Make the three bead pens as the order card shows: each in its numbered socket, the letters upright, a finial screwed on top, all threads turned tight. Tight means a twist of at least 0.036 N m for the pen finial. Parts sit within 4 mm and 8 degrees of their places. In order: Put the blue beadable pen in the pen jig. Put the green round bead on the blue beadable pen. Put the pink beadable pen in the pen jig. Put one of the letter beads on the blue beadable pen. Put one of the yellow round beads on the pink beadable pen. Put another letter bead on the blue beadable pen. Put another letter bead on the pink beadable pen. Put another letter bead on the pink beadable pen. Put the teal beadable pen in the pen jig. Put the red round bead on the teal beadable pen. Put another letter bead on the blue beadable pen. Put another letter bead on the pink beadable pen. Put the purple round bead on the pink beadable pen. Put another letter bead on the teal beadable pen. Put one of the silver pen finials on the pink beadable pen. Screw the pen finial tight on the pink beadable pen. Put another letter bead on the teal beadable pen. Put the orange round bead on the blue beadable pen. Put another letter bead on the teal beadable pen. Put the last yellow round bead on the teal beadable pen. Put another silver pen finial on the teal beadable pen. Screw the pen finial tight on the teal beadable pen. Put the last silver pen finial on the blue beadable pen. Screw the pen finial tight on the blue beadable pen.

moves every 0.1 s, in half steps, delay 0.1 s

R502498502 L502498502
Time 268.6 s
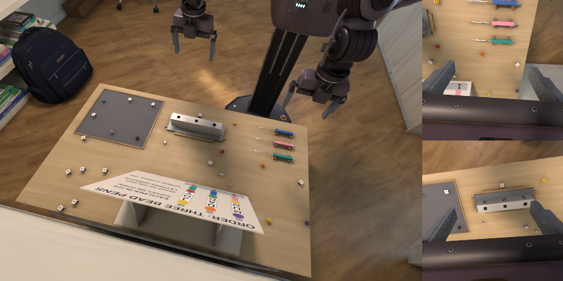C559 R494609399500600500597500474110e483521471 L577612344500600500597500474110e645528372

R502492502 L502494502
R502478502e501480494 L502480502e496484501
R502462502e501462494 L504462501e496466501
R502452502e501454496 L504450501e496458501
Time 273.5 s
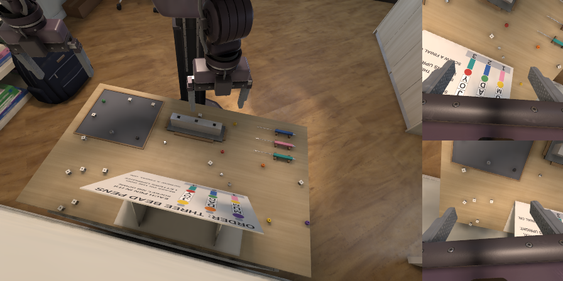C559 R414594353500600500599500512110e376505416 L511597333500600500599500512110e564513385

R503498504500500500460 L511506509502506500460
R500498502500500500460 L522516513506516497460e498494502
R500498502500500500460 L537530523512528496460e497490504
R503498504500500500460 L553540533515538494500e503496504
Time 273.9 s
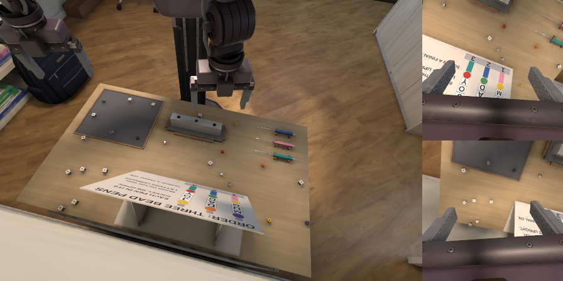C559 R414594353500600500599500512108e376505416 L513599335501600502600499507110e564512385

R503498504500500500460 L570552539519548493500e506506499
R502498502500500500460 L578560542523556491460
R502498502500500500464 L583564546523558491460
L583562546523558491460
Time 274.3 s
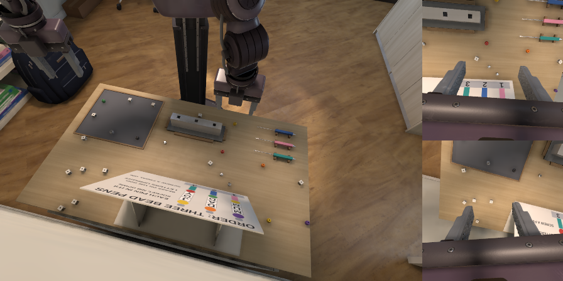C559 R414594353500600501599499512050e377505416 L527610342509598515595495471072e566512386

L584562543523558489500
L582562542520558487500
L584562541518558485500
L586560539514556482500
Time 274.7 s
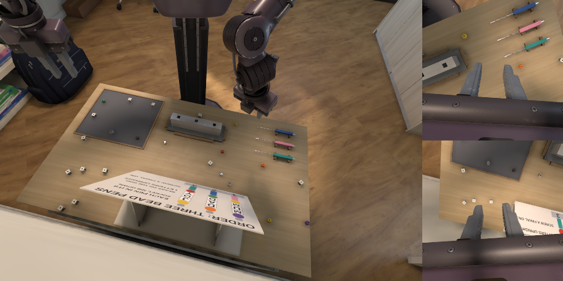C559 R414594353501600501599499512028e377505416 L545624351526594524573497431032e565515384

L586560537509556479500e502538484
L585560535507558477500e508546483
L585560533505560475500e508546485
L583560533505558475500e518560485
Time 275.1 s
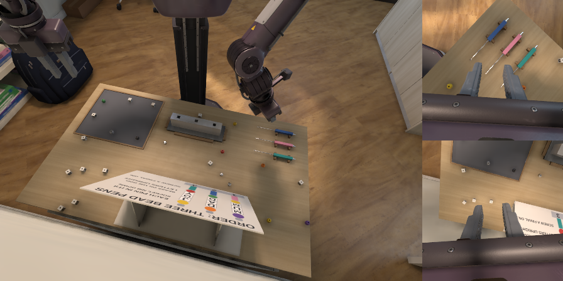C559 R414594353501600501599499512028e376505416 L564638359549586516536496407032e566522381

L577560532505556477500e537578491
L572560529505552479500e546590498
L559556522504542481500e541586503
L543550517500532488500e531570506
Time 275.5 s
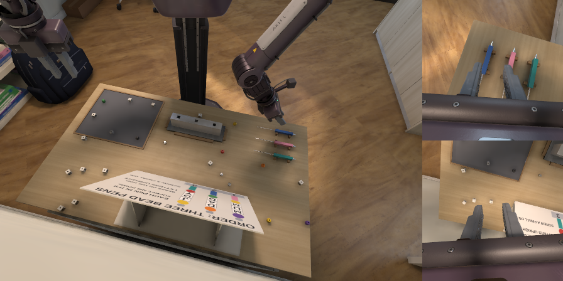C559 R414594353501600501599499512028e376505416 L581652366566575494493498400032e573538379

Re503502494 L524536511499518494500e517548506
L509522505499508496500e506530501
L502512502
hold
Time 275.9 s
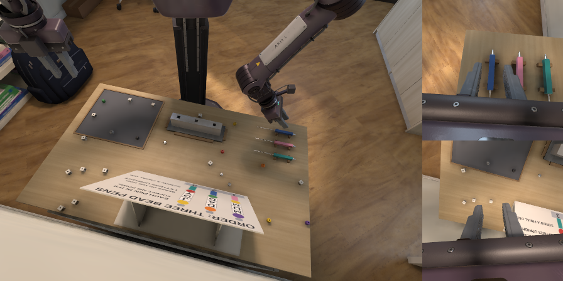C559 R414594353500600501599499512028e376506416 L587660368569571484477500403032e578549380

hold
hold
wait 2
R503496506 L503498504
hold
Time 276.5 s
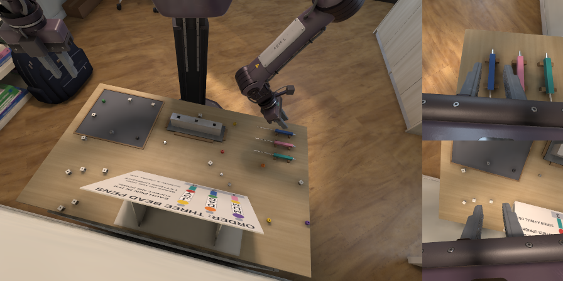C559 R414594353501600501599499512028e376506416 L587661368569571484477500403032e577550380

hold
hold
L502508502
L504518501
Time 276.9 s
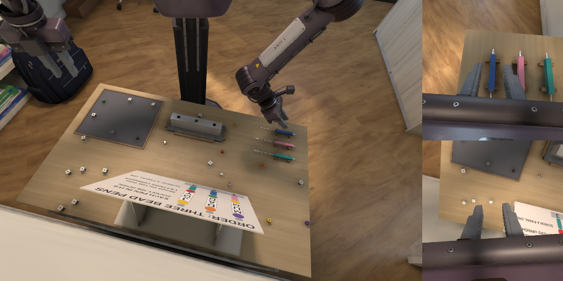C559 R414593353501600501599499512028e376506416 L587661368569571484477500403032e578549380

L504532501
L504542499
L506548499e499544504
L504548499e507546509
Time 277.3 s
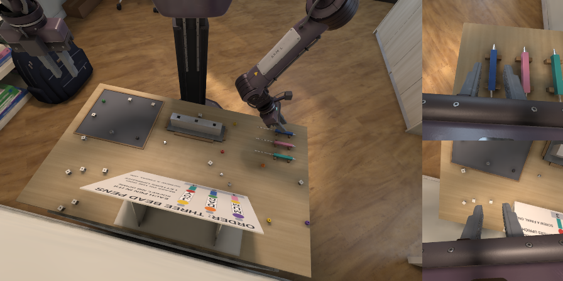C559 R414593353501600501599499512028e376506416 L588669368569570484477500403032e576555380

L502536502500498502500e508540511
L503520504e507526509
L502508502
L500502502
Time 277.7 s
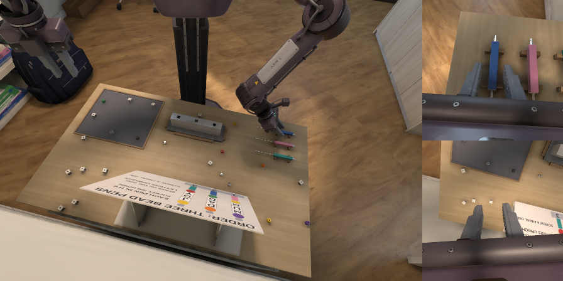C559 R414593353500600501599499512028e376506416 L589676368569571485478501402032e578563382

hold
L500500502498500500468
hold
L500500502500500500500e507508505
L500500502
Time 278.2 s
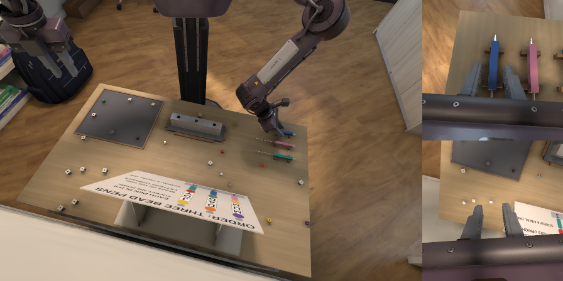C559 R414593353501600501599499512028e376506416 L589676368569571484478500402026e578563382

L502500502
hold
hold
hold
R497508510502504500500e506490499 L502490502
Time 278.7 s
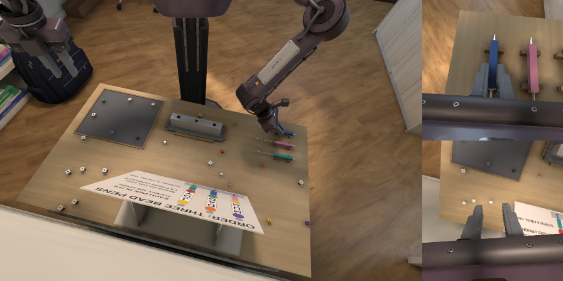C559 R414593353501600501599499512028e376506416 L589676368569571484478500402011e579564383

R495520521504508499500e506488503 L499478504500498502500
R488538534508514499500e494506503 L487464510499492506500
R482556547512520496500e480528503 L474456516500484512500
R477570557515526494500e472542504 L455450524499472522500
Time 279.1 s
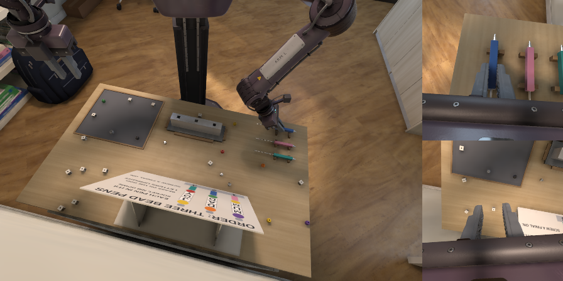C559 R412600359502600505600498504028e376505417 L587670369567573487482499402011e581561383

R474580564517528494500 L438450532498464531500
R475584568518528496500 L426454538499456534500e532450514
R475582568518530496500 L421456541499452538500e531452518
R475582568518530496500e487526506 L417456541499450540500e544466530
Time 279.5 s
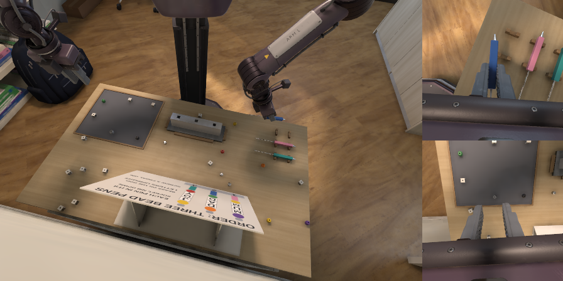C559 R406618372509598517598494482028e369516419 L572660376549587502512496401011e589551387

R476580566518530496500e481544511 L415458542500450542500e552480542
R476580566518530496500e479552511 L414458540498450543500e553486548
R476582566517530494500 L412458534495450541500
R474582566517530494500 L410462522491452540500
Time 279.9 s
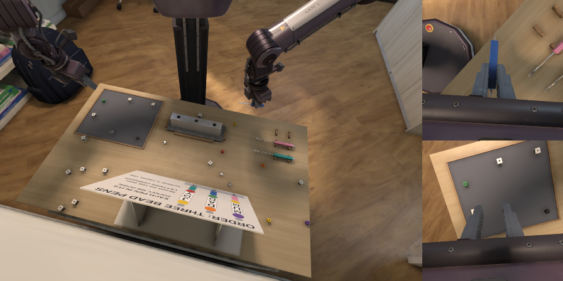C559 R401637386518594528591495459028e365525422 L553650384517598513548503412011e599545395

R476582566518530496500 L406470508485452538500
R480580561516528496500 L404482489478452533500
R481576553514524496500 L404490472472452530500
R483566541512520496500 L402494461467454529500
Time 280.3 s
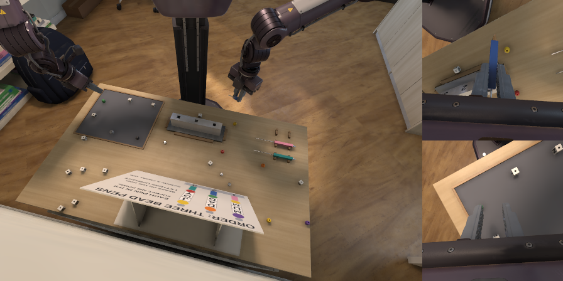C559 R395655400529589535579498439028e363533422 L533645384488599500574509434011e606547403

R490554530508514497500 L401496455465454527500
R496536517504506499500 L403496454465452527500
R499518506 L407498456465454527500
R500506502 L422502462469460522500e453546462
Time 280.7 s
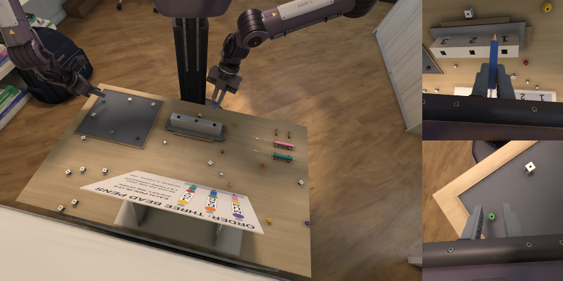C559 R393666405534586537574500432028e361544422 L511644374475591468591512461011e602555398

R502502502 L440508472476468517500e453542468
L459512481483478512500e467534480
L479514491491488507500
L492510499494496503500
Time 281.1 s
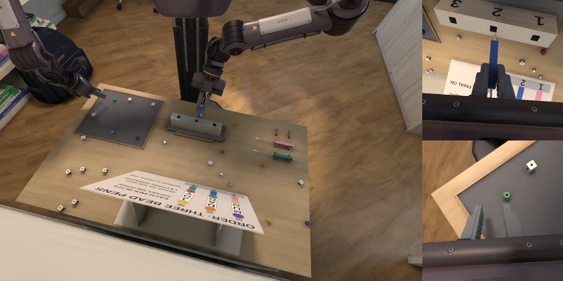C559 R393667405534587537574500433028e361545422 L499646367474582449596518479011e593564392

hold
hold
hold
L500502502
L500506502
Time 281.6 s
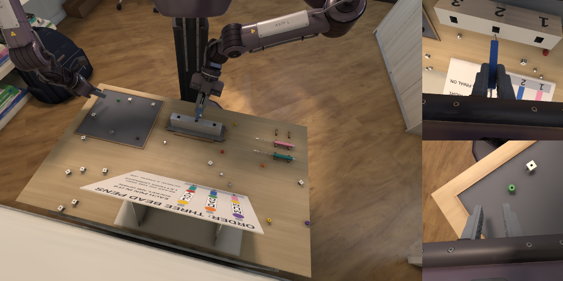C559 R393667405533587537574500433028e361545422 L498647367474581448596518479011e592565391

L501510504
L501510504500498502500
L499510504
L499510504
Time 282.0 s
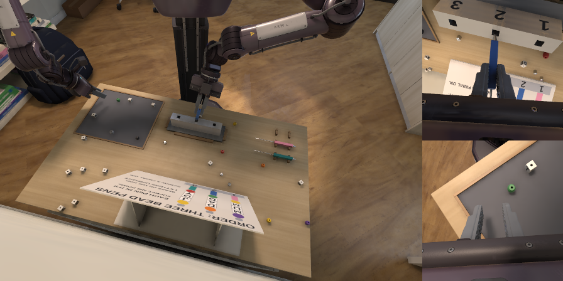C559 R393667405534587537574500433028e361545422 L498649368474581448596518480011e591566391

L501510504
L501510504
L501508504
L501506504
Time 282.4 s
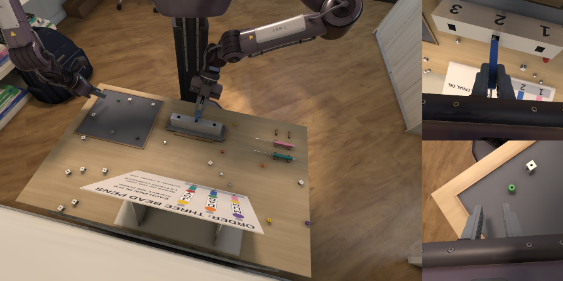C559 R393667405534587537574500433028e361545422 L498651368474581448596519480011e591567391

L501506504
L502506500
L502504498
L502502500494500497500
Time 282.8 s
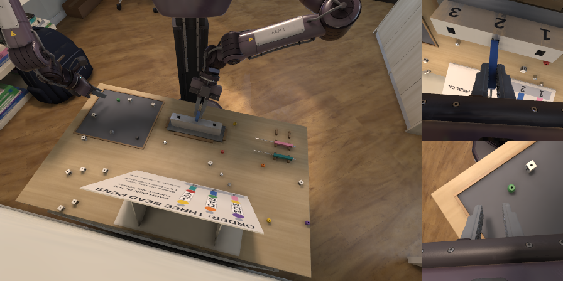C559 R393667405534587537574500433028e361545422 L498653368474581448596519480011e591568391

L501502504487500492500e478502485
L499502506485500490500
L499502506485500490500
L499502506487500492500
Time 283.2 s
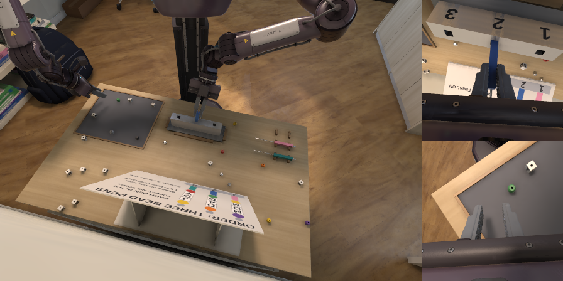C559 R393667405534587537574500433028e361545422 L497653369477578442597512479011e587568389

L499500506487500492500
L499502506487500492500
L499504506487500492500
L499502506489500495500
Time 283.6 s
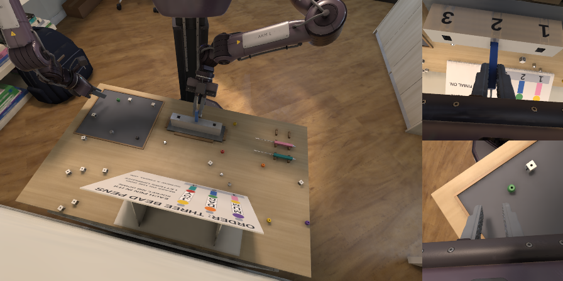C559 R393667405534587537574500433028e361545422 L496654370483573434598504478011e581569385

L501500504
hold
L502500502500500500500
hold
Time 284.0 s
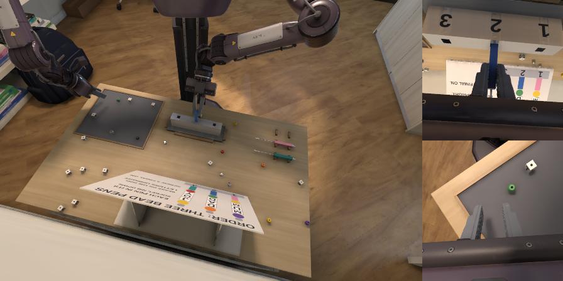C559 R393667405534587537574500433028e361545422 L496654370484571431598501478011e577569383

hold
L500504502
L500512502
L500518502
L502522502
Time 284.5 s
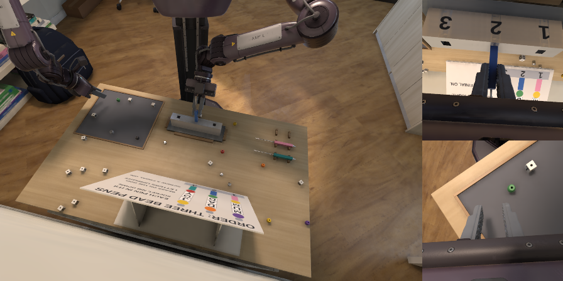C559 R393667405533587537574500433028e361545422 L496656370484571431598500478011e576569383

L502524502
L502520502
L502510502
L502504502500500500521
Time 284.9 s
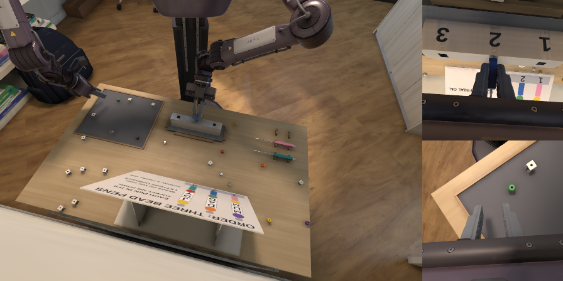C559 R393667405534587537574500433028e361545422 L496661370484571431598500478011e571568381

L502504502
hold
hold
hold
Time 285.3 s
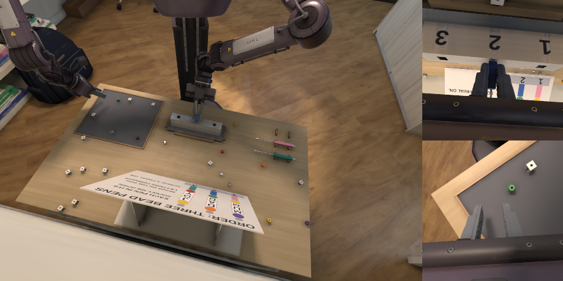C559 R393667405534587537574500433028e361545422 L496662370484571431598500478012e570568380

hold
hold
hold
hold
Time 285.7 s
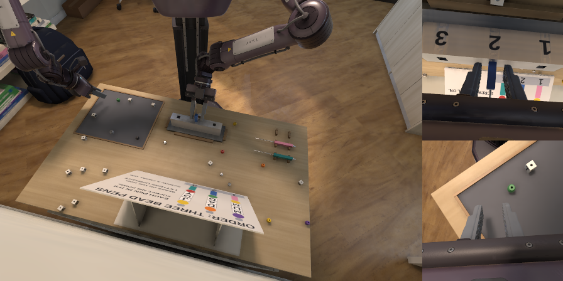C559 R393667405534587537574500433028e361545422 L496662370484571431598500478032e570568380

hold
R504496503500494500500 L504494512
R509494505500484500500 L507488521
R517492508500470500500 L519482534504504497500
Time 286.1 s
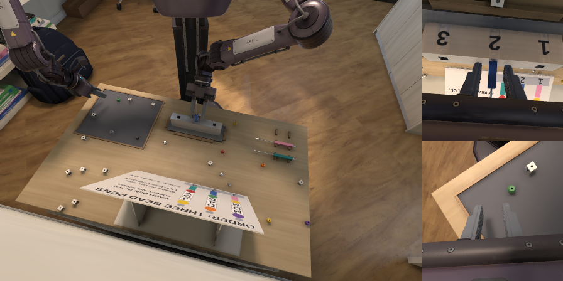C559 R393667405532587538576500435028e361545422 L496661372484571431598500478032e570568381

R525490509500458500500 L532478544507510495500
R536488511500452500500 L553484549517518488500
R542486511500452500500 L571490551524528483500e558434512
R542492511500462502500 L591498550529536478500e561410518
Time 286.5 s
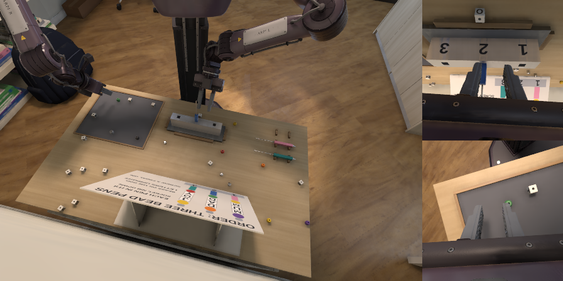C559 R400665407519587546593500462028e361553423 L505657381483578440595496468032e578564383

R535502507500476502500 L601504547535540473500e589426549
R527510507500488500500 L605506549539540473500e607452579
R517514506 L610504550539542473500e601466590
R509510505 L609504548537542473500e582480586
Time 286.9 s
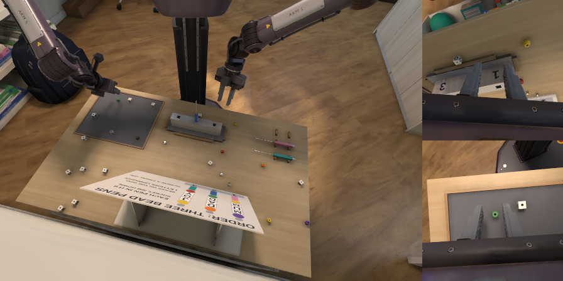C559 R407666408511586549598500478028e363564423 L527658392485593468579492439032e596547392

L606502540537542473500e560492571
L601502519532540470500e532504542
R500500500e499498494 L596502493528540464500e505514505
L586500460521540459500e477520467
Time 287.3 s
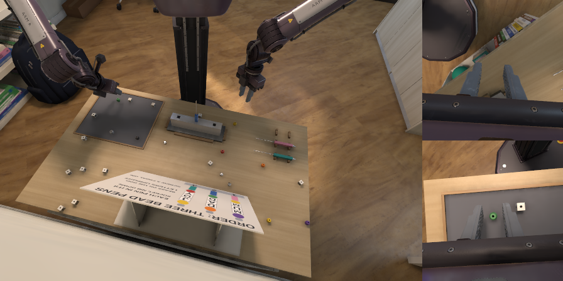C559 R407667408511587549598500478028e363566423 L549658398500600495555496416032e610545408

L576498433514540456500e456518439
L570498418510542454500e435502422
L567496408508542453500e416486416
L568494402506542453500e413490421
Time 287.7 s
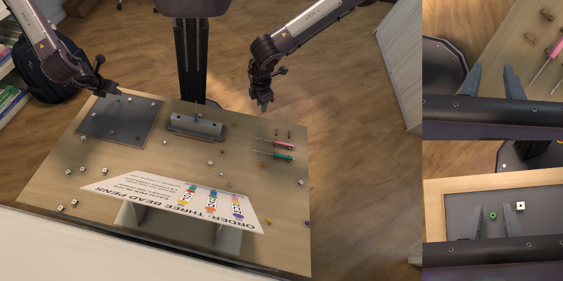C559 R407667408511587549598500478028e363565422 L565658383531595501524493403032e602548398

L566494401506542453500e417502436
L562496405506540457500e424510447
R503500504 L555502414505538461500e432516459
L544508434504530469500
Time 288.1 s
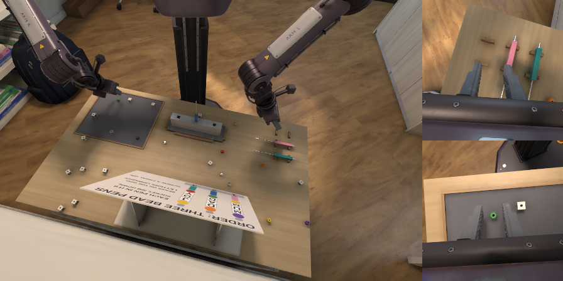C559 R407667408511587549598500478028e363565422 L579657362560580492492496400032e585547384

L528514454501520478500
L515514476500512488500
L505512491
L504508499
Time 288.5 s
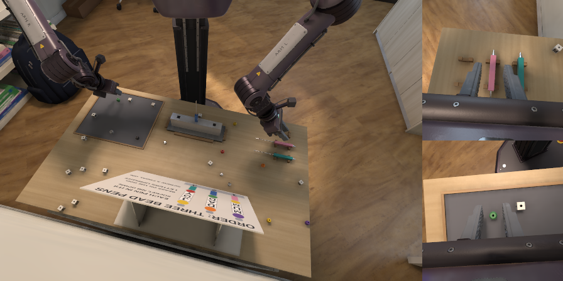C559 R407667408511587549598500478028e363565422 L584660354569571485478500402032e577551380

L502504502
hold
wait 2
R500504502
R500512502
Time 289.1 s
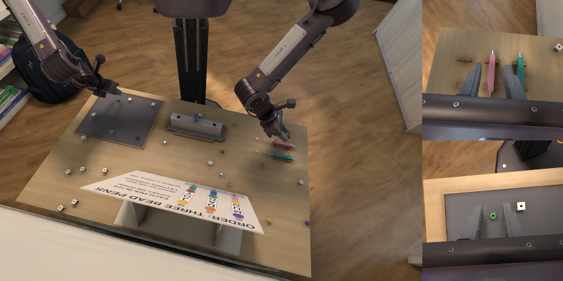C559 R407667408511587549598500478028e363565422 L585661353569571485478500402032e576552380

R502524500
R502530500e509522491
R500532500 L502500502500500498500
R500528500
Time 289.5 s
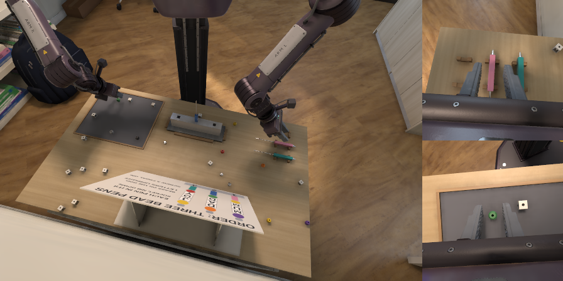C559 R407672408511586549598500478028e364569421 L585661353569571485478500402032e576552380

R501520504
R500510502 L500498502
hold
hold
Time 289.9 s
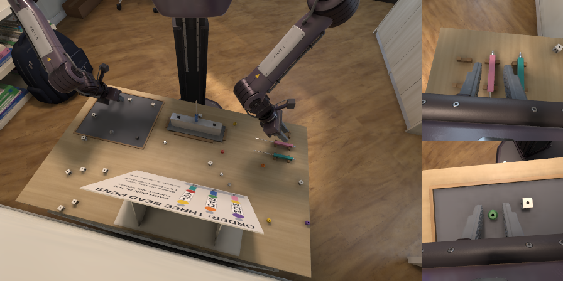C559 R407677408511586549598500478028e366572421 L585661353569571485478500402032e576552380

R500498502498500500472
R500500502
hold
hold
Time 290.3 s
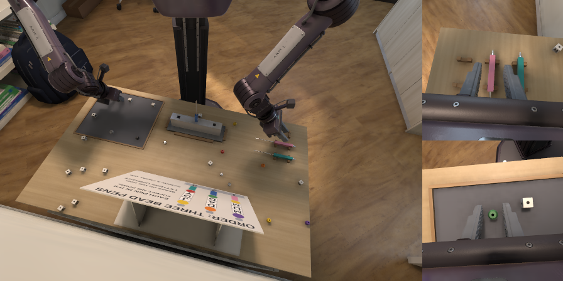C559 R407677408511587548598500478028e365572421 L585661353569571485478500402032e576552380

hold
hold
hold
hold
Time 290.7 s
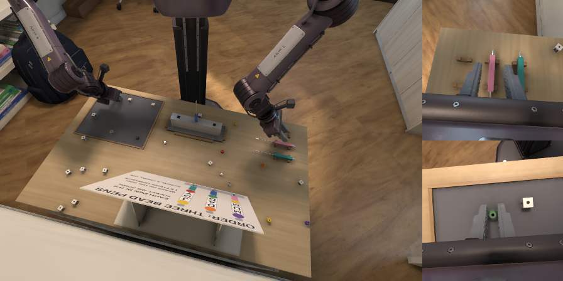C559 R407677408511587548598500478014e365572421 L585661353569571485478500402032e576552380

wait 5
R502500500
hold
hold
R502490502500498500500
R502478502
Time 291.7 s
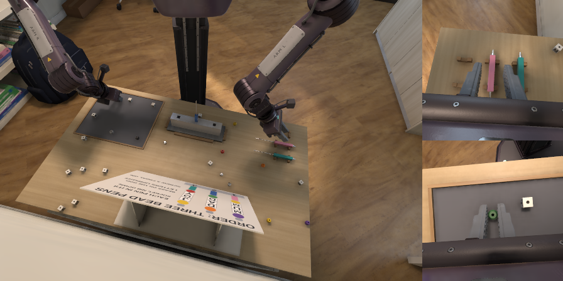C559 R407677408511587549598500478014e366572421 L585661353569571485478500402032e576552380

R504464497500490500500
R507456493500480500500e500490484
R511462490500478500500e504490469
R513472492500478500500e507490463
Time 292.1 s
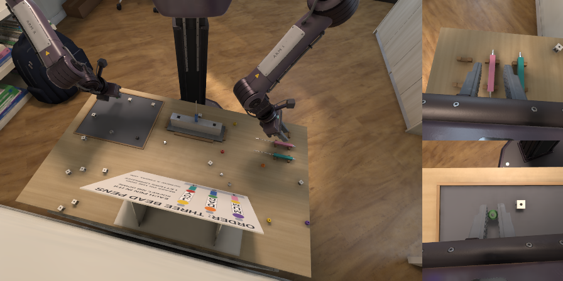C559 R408669406506587549599500488014e365569419 L585661353569571485478500402032e576552380

R513476492500476500500e510488456
R511478490500476500500e510482454
R511478490500476500500e514480450
R515478490500472500500e517478445
